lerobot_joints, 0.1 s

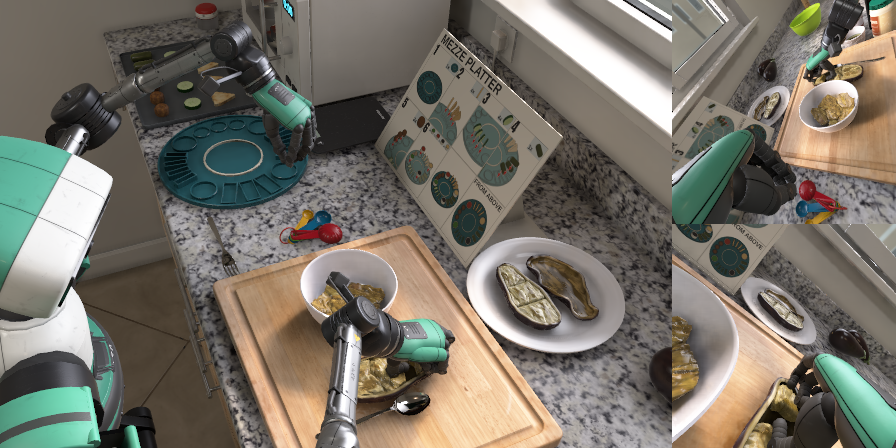R joints 117 44 -111 110 54 -62 79, 577 -119 38, 13 0 -99, 99 0 13, 23, tips 16 21 106, 16 74 108, 6 44 75, -10 40 66, -22 39 59. L joints 99 68 -60 99 106 -83 -14, 500 258 210, 1 -1 -100, -65 76 -1, 0, tips 15 -38 125, 21 -50 126, 4 -51 126, -12 -51 122, -28 -56 109. Torso joints 220. Base. Camera 191 -708 973, 28 68 -67, 92 -38 0
{"right_j1.pos": 116.6, "right_j2.pos": 44.5, "right_j3.pos": -111.1, "right_j4.pos": 110.4, "right_j5.pos": 54.5, "right_j6.pos": -62.5, "right_j7.pos": 78.8, "right_grip.pos": 24, "right_thumb_x.pos": 16.0, "right_thumb_y.pos": 20.6, "right_thumb_z.pos": 106.3, "right_index_x.pos": 16.4, "right_index_y.pos": 73.9, "right_index_z.pos": 107.5, "right_middle_x.pos": 5.8, "right_middle_y.pos": 43.8, "right_middle_z.pos": 74.6, "right_ring_x.pos": -9.8, "right_ring_y.pos": 40.1, "right_ring_z.pos": 66.2, "right_little_x.pos": -21.5, "right_little_y.pos": 38.9, "right_little_z.pos": 59.5, "left_j1.pos": 99.3, "left_j2.pos": 67.5, "left_j3.pos": -60.3, "left_j4.pos": 99.4, "left_j5.pos": 105.6, "left_j6.pos": -83.1, "left_j7.pos": -13.9, "left_grip.pos": 0, "left_thumb_x.pos": 15.0, "left_thumb_y.pos": -38.0, "left_thumb_z.pos": 124.7, "left_index_x.pos": 20.8, "left_index_y.pos": -50.4, "left_index_z.pos": 125.6, "left_middle_x.pos": 4.3, "left_middle_y.pos": -50.8, "left_middle_z.pos": 125.6, "left_ring_x.pos": -12.3, "left_ring_y.pos": -51.1, "left_ring_z.pos": 121.8, "left_little_x.pos": -27.9, "left_little_y.pos": -55.6, "left_little_z.pos": 109.3, "t1.pos": 220.0, "forward.pos": 0.0, "left.pos": 0.0, "turn_left.pos": 0.0}

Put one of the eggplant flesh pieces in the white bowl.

{"right_j1.pos": 116.2, "right_j2.pos": 44.6, "right_j3.pos": -111.3, "right_j4.pos": 110.6, "right_j5.pos": 53.6, "right_j6.pos": -62.3, "right_j7.pos": 79.4, "right_grip.pos": 17, "right_thumb_x.pos": 16.9, "right_thumb_y.pos": 25.5, "right_thumb_z.pos": 106.1, "right_index_x.pos": 16.9, "right_index_y.pos": 68.8, "right_index_z.pos": 107.5, "right_middle_x.pos": 6.3, "right_middle_y.pos": 43.8, "right_middle_z.pos": 74.7, "right_ring_x.pos": -9.9, "right_ring_y.pos": 40.5, "right_ring_z.pos": 66.4, "right_little_x.pos": -20.9, "right_little_y.pos": 38.9, "right_little_z.pos": 59.8, "left_j1.pos": 99.4, "left_j2.pos": 67.3, "left_j3.pos": -60.3, "left_j4.pos": 99.2, "left_j5.pos": 105.5, "left_j6.pos": -83.2, "left_j7.pos": -13.9, "left_grip.pos": 0, "left_thumb_x.pos": 15.0, "left_thumb_y.pos": -43.4, "left_thumb_z.pos": 123.7, "left_index_x.pos": 20.8, "left_index_y.pos": -48.7, "left_index_z.pos": 125.3, "left_middle_x.pos": 4.3, "left_middle_y.pos": -50.0, "left_middle_z.pos": 125.1, "left_ring_x.pos": -12.3, "left_ring_y.pos": -51.2, "left_ring_z.pos": 121.7, "left_little_x.pos": -27.8, "left_little_y.pos": -53.7, "left_little_z.pos": 109.2, "t1.pos": 219.9, "forward.pos": 0.0, "left.pos": 0.0, "turn_left.pos": 0.0}
